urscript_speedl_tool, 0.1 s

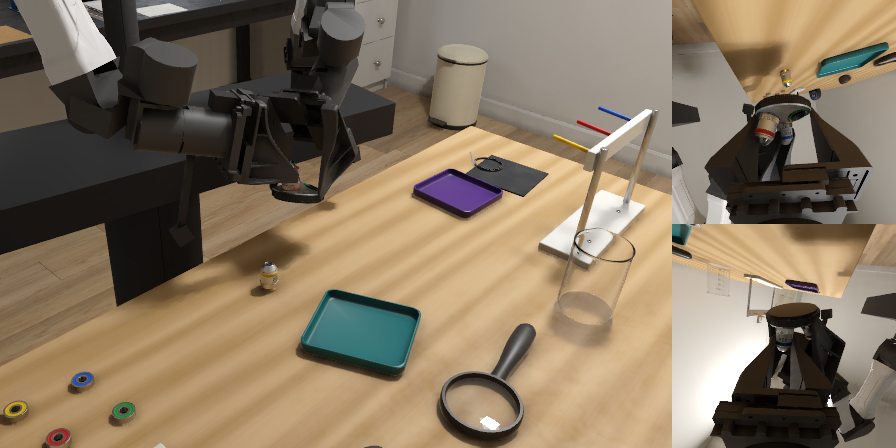R -41 393 758, 90 22 36, -39 10 91, 21. L -26 418 772, -32 48 -82, 90 -12 -42, 69. Camera 510, 3 52 85, 100 -6 0

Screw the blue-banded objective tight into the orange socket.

speedl(in_tool([0.010, 0.000, 0.002, 0.43, -0.01, 0.16]), a=5) # right
rq_move(201) # right
speedl(in_tool([0.009, -0.001, 0.003, -0.34, 0.04, -0.17]), a=5) # left
rq_move(54) # left
